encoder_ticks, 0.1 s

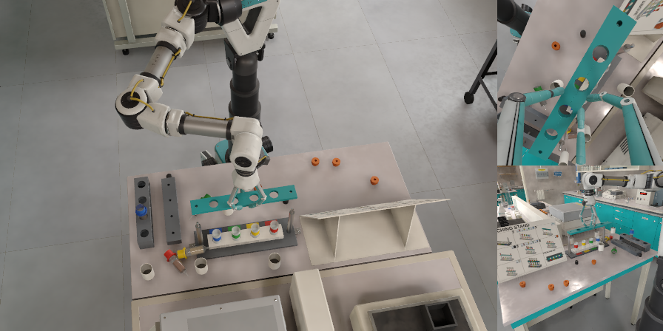R joints 74 53 -75 106 82 -95 67, 567 -274 198, -1 0 -100, 97 -26 -1, 41, tips 0 -42 199, 14 12 197, -17 12 197. Torso joints 491. Base. Camera 1296 -630 1624, -50 25 -83, 44 90 1
2893,2646,1191,3256,2979,966,2809,41,0,-42,199,14,12,197,-17,12,197,491,0,0,2048

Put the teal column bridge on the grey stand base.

2908,2606,1194,3151,2973,961,2748,26,0,-6,190,8,-14,190,-12,-11,192,491,0,0,2048
